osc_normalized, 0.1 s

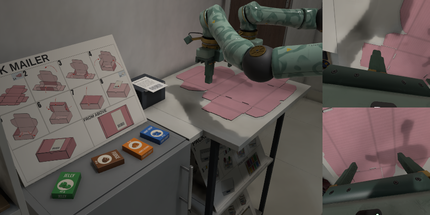R 598 -46 75, 1 0 -100, 100 -1 1, 110. L 613 181 94, -2 3 -100, 0 -100 -3, 0. Base. Camera 72 1045 542, 58 -65 -49, -75 -66 -1

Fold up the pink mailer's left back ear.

[0.000, 0.000, 0.000, 0.000, 0.000, 0.000, -0.99, 0.003, 0.000, -0.001, 0.000, 0.000, 0.000, 1.00, 0.000, 0.000, 0.000]
